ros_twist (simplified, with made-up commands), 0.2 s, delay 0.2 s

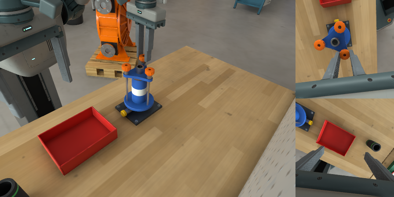R 457 -271 259, 0 0 -100, 0 -100 0, 128. L 547 69 217, 0 0 -100, -94 35 0, 29. Camera 797 -474 541, -28 69 -66, 91 42 5

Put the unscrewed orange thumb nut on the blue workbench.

right_twist: {linear: {x: 0.000, y: 0.000, z: 0.000}, angular: {x: 0.00, y: 0.00, z: 0.00}}
right_gripper: {position: 0.128}
left_twist: {linear: {x: 0.001, y: 0.001, z: -0.001}, angular: {x: 0.00, y: 0.00, z: 0.00}}
left_gripper: {position: 0.000}
